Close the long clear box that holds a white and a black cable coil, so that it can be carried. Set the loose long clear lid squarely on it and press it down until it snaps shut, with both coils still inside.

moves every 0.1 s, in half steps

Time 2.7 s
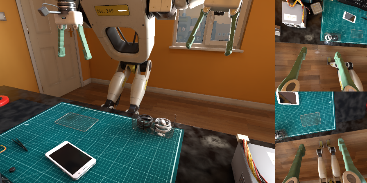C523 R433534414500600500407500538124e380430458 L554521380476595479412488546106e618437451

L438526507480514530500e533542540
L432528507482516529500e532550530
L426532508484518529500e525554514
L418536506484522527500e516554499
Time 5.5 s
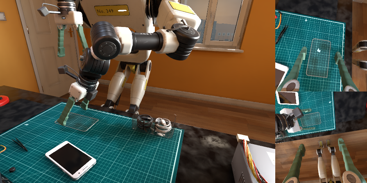C523 R433534414500600500407500538124e380430458 L435585385453586519537500593106e538515398

hold
hold
hold
L502502498
L506506496
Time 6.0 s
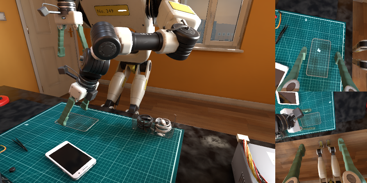C523 R433534414500600500407500538124e380430458 L435585385454587519538500593106e538515398

L508508493
L506510496
L502510498
L500512500
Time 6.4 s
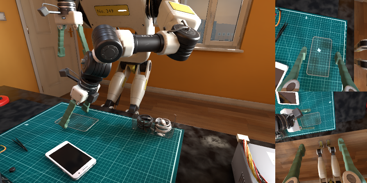C523 R433534414500600500407500538124e380430458 L436587384453587519538500593106e538515398

L500512500
L500512502
L500512500
L500512500
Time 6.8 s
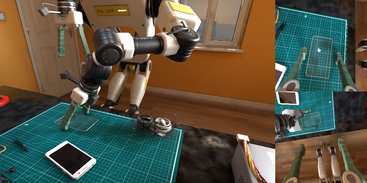C523 R433534414500600500407500538124e380430458 L436589384453586519538500593106e538516398

L500500500
hold
hold
hold
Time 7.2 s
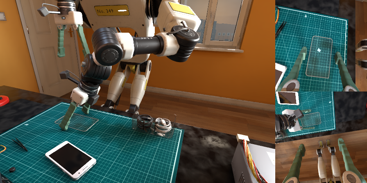C523 R433534414500600500407500538124e380430458 L436589384454587519538500593106e538516398

hold
hold
L500500500500500500468
hold
hold
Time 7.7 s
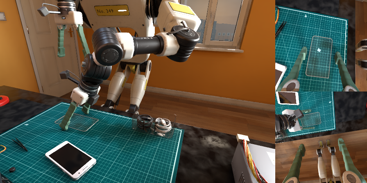C523 R433534414500600500407500538124e380430458 L436589384454587519537500593105e538516398

hold
L500502498
hold
hold
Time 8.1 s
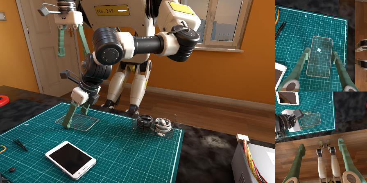C523 R433534414500600500407500538124e380430458 L436589384454587519537500593084e538516398

hold
L502486498
L510466497e513474489
L530448494e535458483
L554444492e555448482
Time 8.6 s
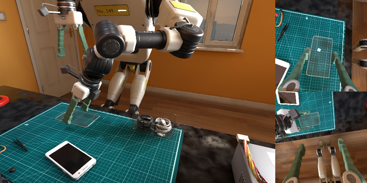C523 R433534414500600500407500538124e380430458 L439583384454587518537501593084e542512396

L577448488e575436484
L593454485e588438491
L601464482e593456505
L605472482
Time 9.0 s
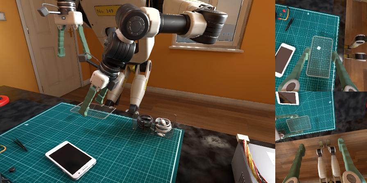C523 R433534414500600500407500538124e380430458 L458573381453587518537501593084e560500395

L605476482e586466517
L607482484e584456520
L607484482
L607484482
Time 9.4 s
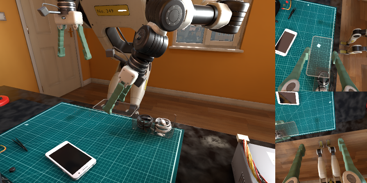C523 R433534414500600500407500538124e380430458 L480568377453587518537501593084e578493400

L607488482
L605490482
L597496483
L585502485
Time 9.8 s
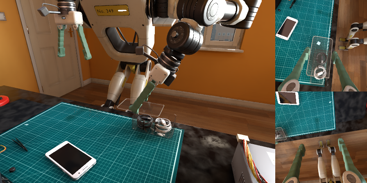C523 R433534414500600500407500538124e380430458 L502566374453586518537500593084e592490408

L563510489
L540514493
L518512497
L506508500
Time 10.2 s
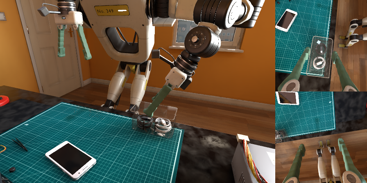C523 R433534414500600500407500538124e380430458 L512568372453586519538500593083e596489411

hold
hold
hold
L500502500
L500506500
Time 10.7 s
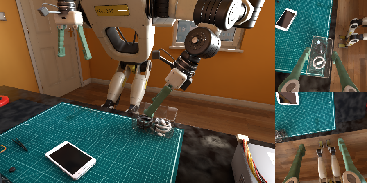C523 R433534414500600500407500538124e380430458 L512569372454587519537500593083e596489411

L502510500
L502512500
L502512502
L500512502
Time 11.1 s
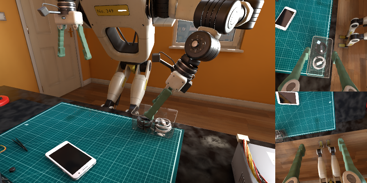C523 R433534414500600500407500538124e380430458 L512571373454587519538500593083e596490411

L500512502
L500512500
L500510500
L500510500
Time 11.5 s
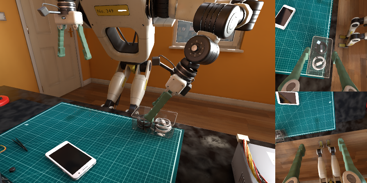C523 R433534414500600500407500538124e380430458 L512574373453587519537500593083e596491411

L500512500
L500512500
L500516500
L500522500
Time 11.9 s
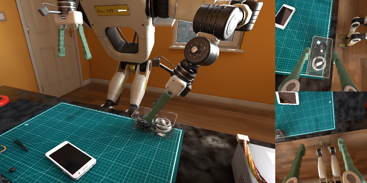C523 R433533415500600500407500538124e380430458 L512575373453586519537500593083e596492411

L500526500
L500502498
hold
hold
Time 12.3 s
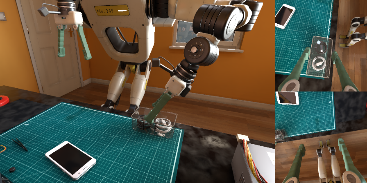C523 R433534414500600500407500538124e380430458 L512575373454587519537500593083e596492411

hold
hold
hold
L500500500
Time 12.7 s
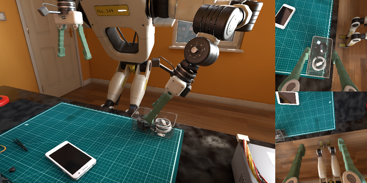C523 R433534414500600500407500538124e380430458 L512575372454587519537500593083e596492411

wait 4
L500500500500500500522
hold
hold
hold
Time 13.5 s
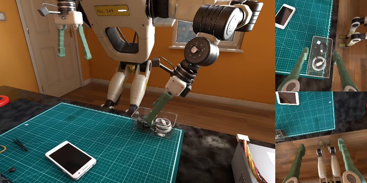C523 R433534414500600500407500538124e380430458 L512575372454587519537500593101e596492411

hold
hold
L500492500500500500518
L502472502
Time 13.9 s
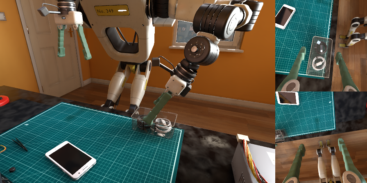C523 R433534414500600500407500538124e380430458 L512574372454587519537500593119e596492411

L506448504
L513428507e519460509
L521418510e523446510
L531418512e527440516
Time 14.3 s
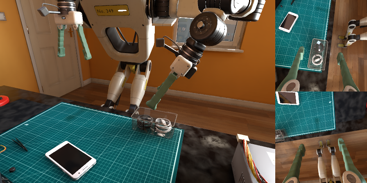C523 R433534414500600500407500538124e380430458 L516558374453587518537501593124e600484413

L535428513e528448522
L535444515e526462520
L527464512e517480515
L512484505e506492506
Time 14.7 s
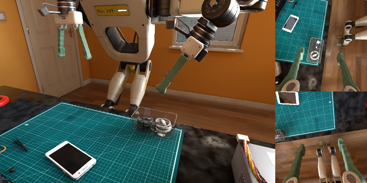C523 R433534414500600500407500538124e380430458 L522548377453587518537501593124e605476417

hold
hold
L500500500
hold
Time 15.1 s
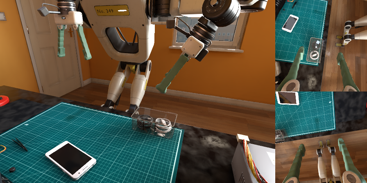C523 R433534414500600500407500538124e380430458 L522548377454587519537500593124e605475418

hold
hold
hold
hold
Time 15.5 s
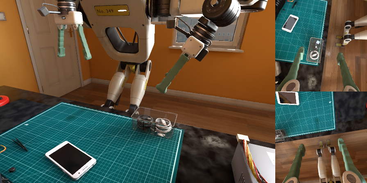C523 R433534414500600500407500538124e380430458 L522548377454587519537500593124e605475418

hold
hold
hold
